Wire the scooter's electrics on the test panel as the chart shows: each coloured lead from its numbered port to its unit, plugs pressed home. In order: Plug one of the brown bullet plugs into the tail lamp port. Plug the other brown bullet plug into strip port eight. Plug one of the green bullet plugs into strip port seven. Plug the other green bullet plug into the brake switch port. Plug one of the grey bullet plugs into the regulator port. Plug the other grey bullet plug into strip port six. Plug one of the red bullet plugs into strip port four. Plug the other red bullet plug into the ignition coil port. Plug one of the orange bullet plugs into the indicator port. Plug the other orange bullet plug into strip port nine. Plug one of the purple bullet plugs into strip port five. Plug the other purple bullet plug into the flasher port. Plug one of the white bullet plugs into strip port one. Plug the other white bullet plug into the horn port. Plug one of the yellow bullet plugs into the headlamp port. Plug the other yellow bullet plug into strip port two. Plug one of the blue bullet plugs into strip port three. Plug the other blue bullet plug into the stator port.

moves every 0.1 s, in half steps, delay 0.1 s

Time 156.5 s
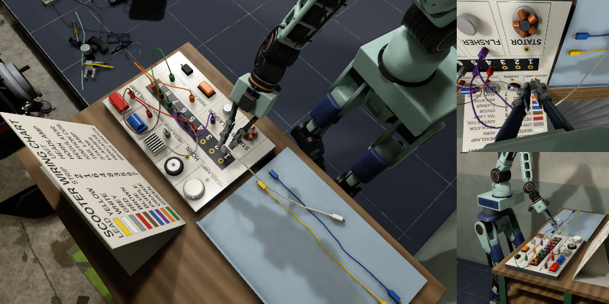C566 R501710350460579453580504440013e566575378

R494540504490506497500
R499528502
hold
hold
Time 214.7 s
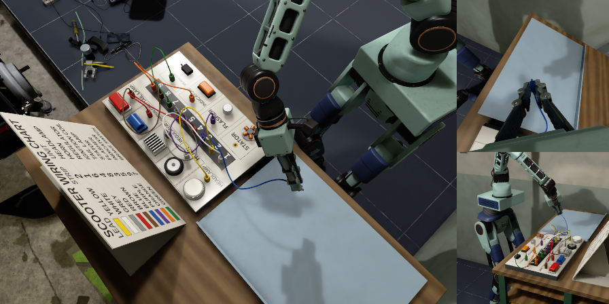C566 R542700323535581453481457412013e552586409

R453454555490476547500
R449468557490474547500
R444478564491472549500
R445482566494474548500
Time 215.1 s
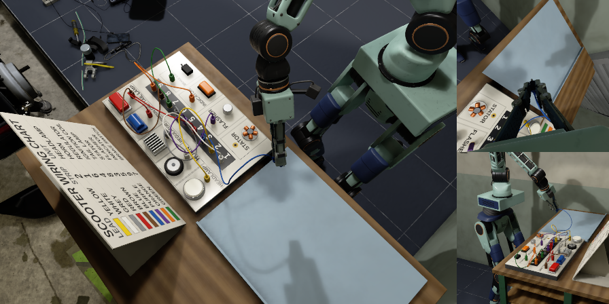C566 R530690338510586451520450416013e570574422

R445484566497474550500e546494556
R445486566499474551500
R448496564502474550500
R453510559504474549500
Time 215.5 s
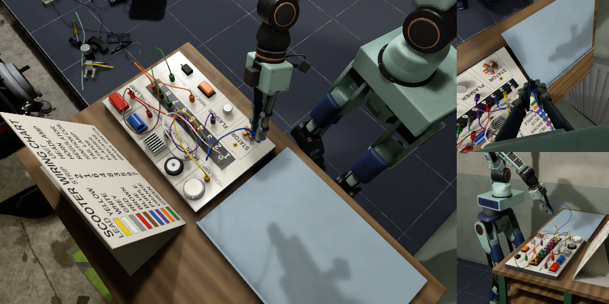C566 R519687350490585449550460423013e577574431

R460534549504476549500
R467558544507478548500
R480570530508482542500
R490576520507484535500
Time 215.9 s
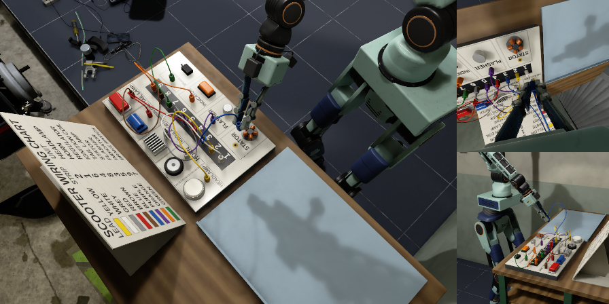C566 R511696361469580448573486433013e579578441

R497576510505490521500
R500572504504496509500
R500554500503500504500
R500536500
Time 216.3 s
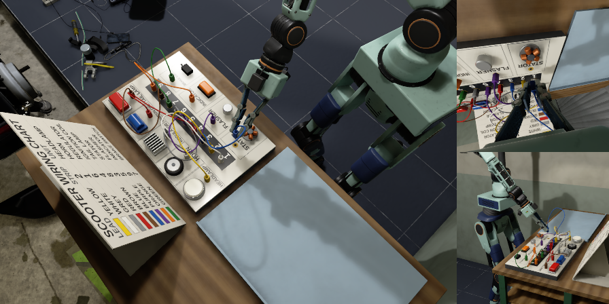C566 R510713362461576448579498438013e566587440

R501516503
hold
hold
hold
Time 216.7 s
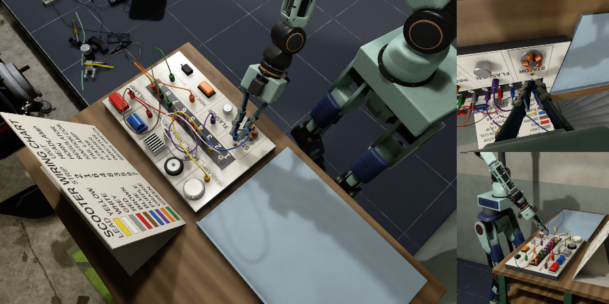C566 R510715363461576448578498438013e564588439

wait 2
R501512494497500501500
R501522489
R499522493497500501500
R499514497
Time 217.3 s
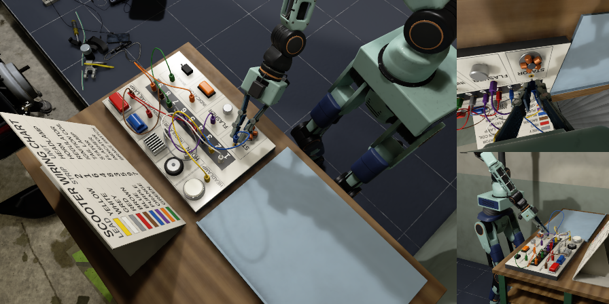C566 R510718361460575447578498438013e561591439

R502512501
R500512500
R500514500
R500516500
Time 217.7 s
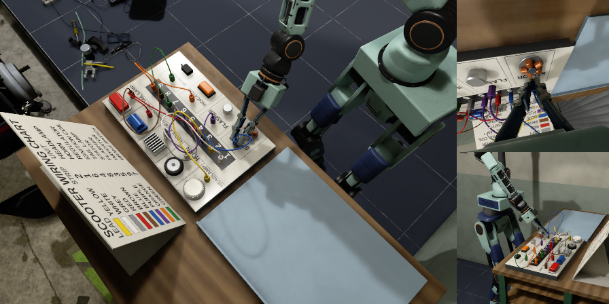C566 R510720361460575447578498438013e559593439

R500518500
R500520500
hold
hold
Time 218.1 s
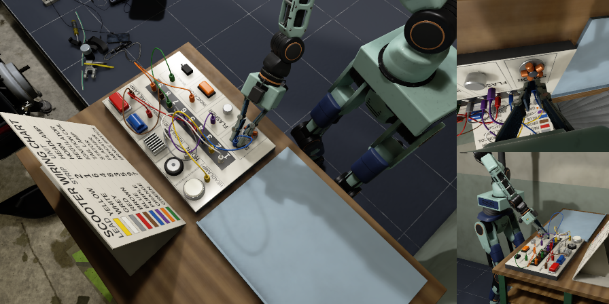C566 R510722361459574446579498438013e558595440

R500508500
R500504500
R500500500
R500498500
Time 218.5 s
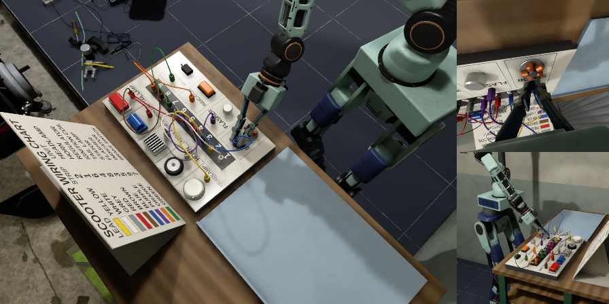C566 R510722361460574447578498438013e558594439

hold
hold
R500498500500500500514
R500498500500500500507
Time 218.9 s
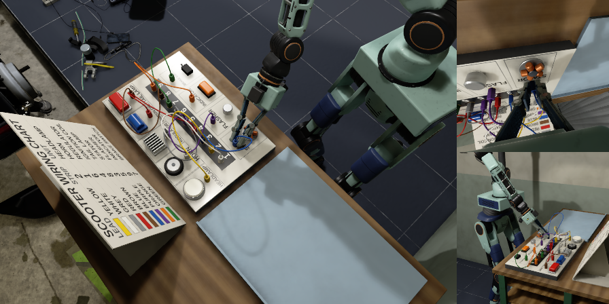C566 R510722361460575447578498438013e558594439

R502498501
hold
R500500500
hold
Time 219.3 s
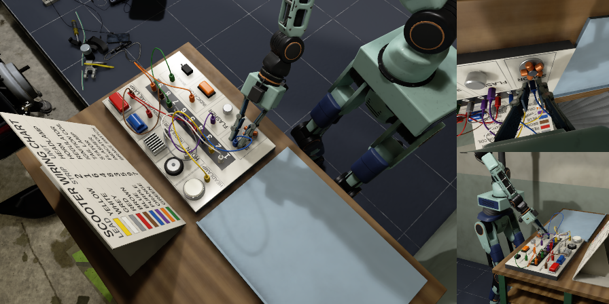C566 R511722361460575447578498438020e559594439

R504492504
R512478513
R521454517500500500504
R530422517
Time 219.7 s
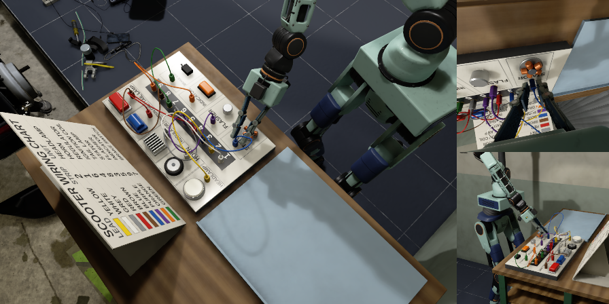C566 R513716364460575447578498438022e564589441

R538398508
R539384493
R531382482500500500521
R522384482
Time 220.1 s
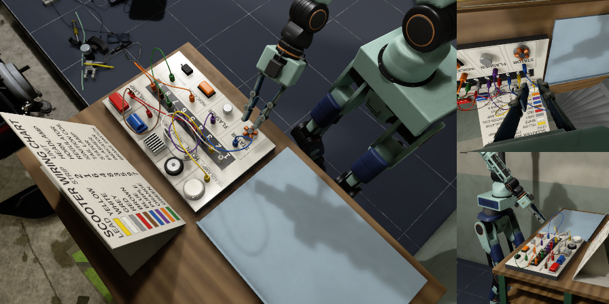C566 R521692363460576448578499437030e589574442

R515400487
R507426495
R500458496
hold
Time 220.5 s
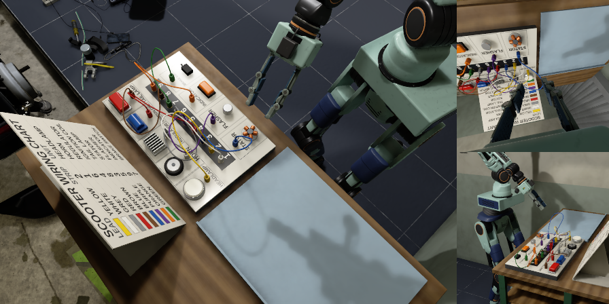C566 R523677362460576449578499437045e603571444

hold
hold
hold
hold
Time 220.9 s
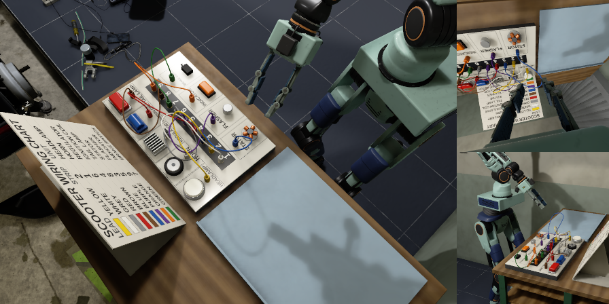C566 R523676361460575448578498438045e604572445

hold
hold
hold
hold
